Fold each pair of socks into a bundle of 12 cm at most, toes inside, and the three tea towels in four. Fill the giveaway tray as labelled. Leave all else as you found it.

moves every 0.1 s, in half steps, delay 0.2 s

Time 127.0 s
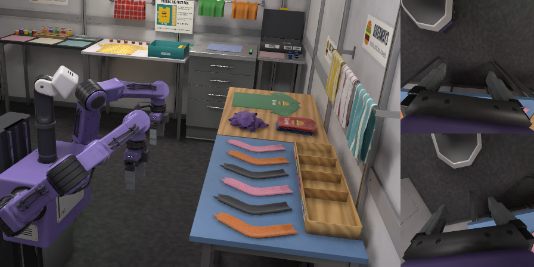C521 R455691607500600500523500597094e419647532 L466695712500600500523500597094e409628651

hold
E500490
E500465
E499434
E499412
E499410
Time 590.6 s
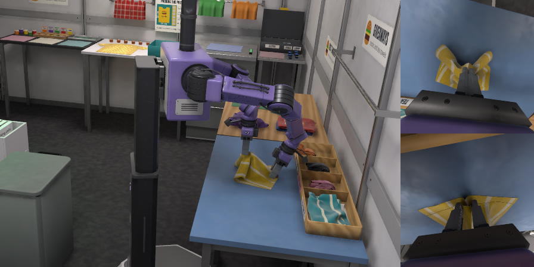C521 R593726704463593504490500400024e580621647 L562703707500600500513500599002e554637789

R498504498500502500494
hold
hold
hold
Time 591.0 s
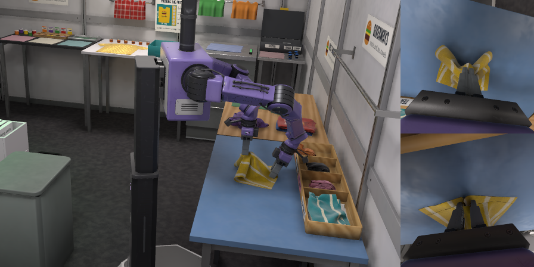C521 R593726704463593504490500401018e580621647 L562703707500600500513500599002e554637790

R498506500500500500494
hold
R500504500
hold
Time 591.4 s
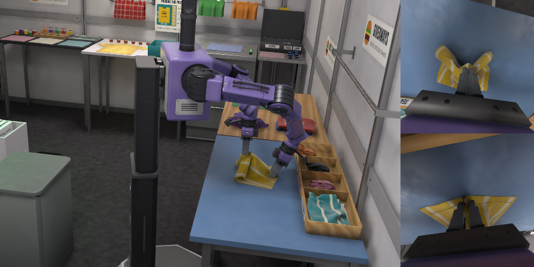C521 R593726704463593504489500401014e580621647 L562703707500600500513500599002e554637790

R500504500500500500495
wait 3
R498506500500500500496
R498506500500500500504
hold
hold
R498506500500500502490
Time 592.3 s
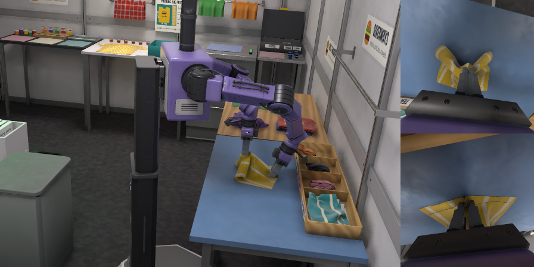C521 R593726704463593504490500401013e580621647 L562703707500600500513500599002e554637790

hold
R498506500500500500495
R498506500500500500495
R498506500500500500495
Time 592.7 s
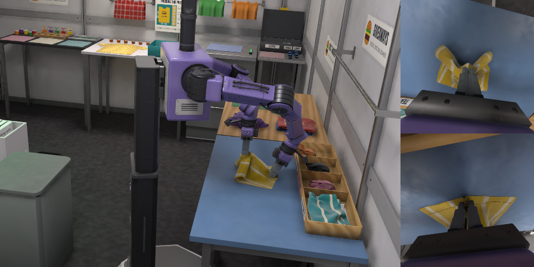C521 R593726704463593504490500401010e580621647 L562703707500600500513500599002e554637790

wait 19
R502500500500500500500
R502498498
R504494499500500498500
R506490499499502494500
R506486499
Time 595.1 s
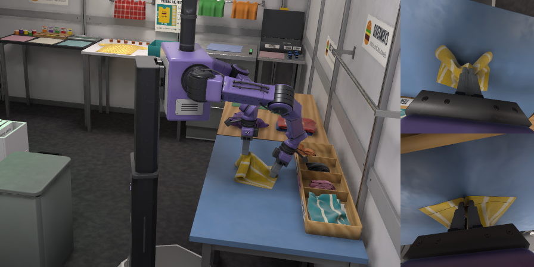C521 R593726704463593504490500401010e581620647 L562703707500600500513500599002e554637790

R506484499499500494500
R506486499499500494500
R506488499
R504492499501500496500
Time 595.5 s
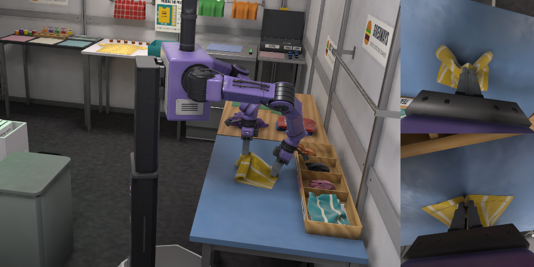C521 R594724703467594503489500401010e581617646 L562703707500600500513500599002e554637790

R502494498
R500496500500500498500
hold
hold
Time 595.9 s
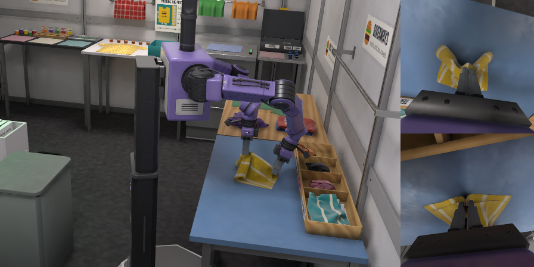C521 R595722703469595503489500401010e581616646 L562703707500600500513500599002e554637790

hold
R498502502501500504500
R494504501501500506518
R492506501501498506500
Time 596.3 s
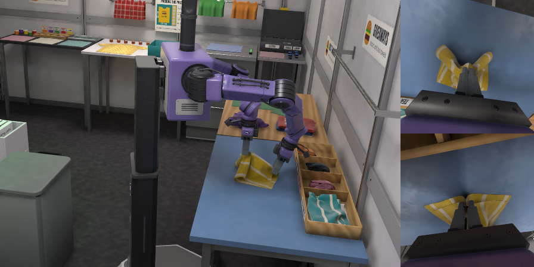C521 R595722703469595503489500401010e581616646 L562703707500600500513500599002e554637790

R492506501
hold
R498500502
R506494499
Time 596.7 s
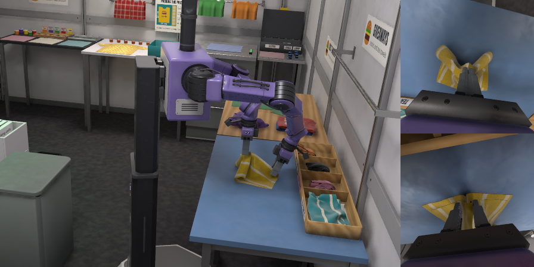C521 R594723703466594503490500401028e581617646 L562703707500600500513500599002e554637790

R512490498
R521490497
R523494498
R523500498
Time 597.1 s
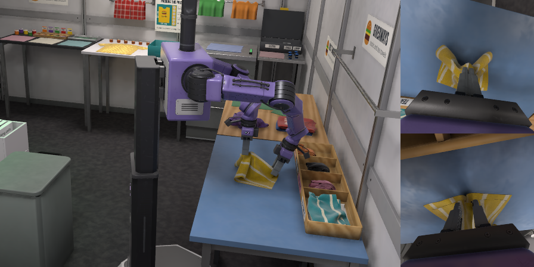C521 R595722703466594504490500401028e581617646 L562703707500600500513500599002e554637790

R519502497
R512502498
hold
hold
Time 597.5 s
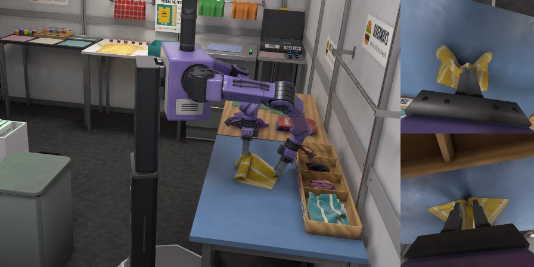C521 R599722703466594504490500401028e581618647 L562703707500600500513500599002e554637790

hold
R500502500499502494500
R502504500498502486500
R500506500496502475500
R500510500497500469500
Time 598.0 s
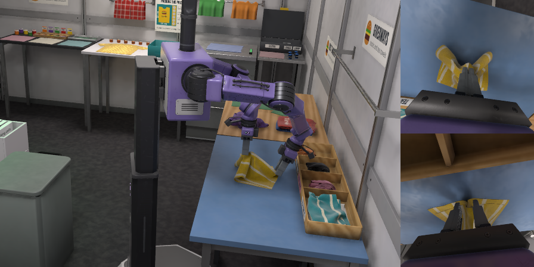C521 R599722703468595503489500401028e581617647 L562703707500600500513500599002e554637790

R498514502497500469500
R496518501497500471500
R496518501498500477500e499480516
R496514501499500484500e500490512
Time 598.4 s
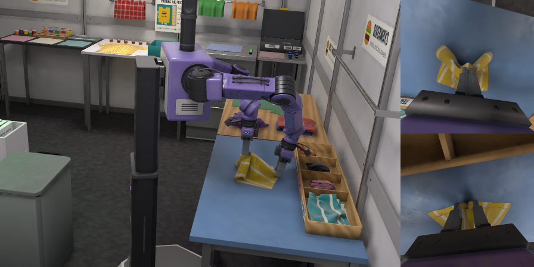C521 R599724703485599502489500401028e581611649 L562703707500600500513500599002e554637790

R496510499
R498504500499500496500
hold
hold
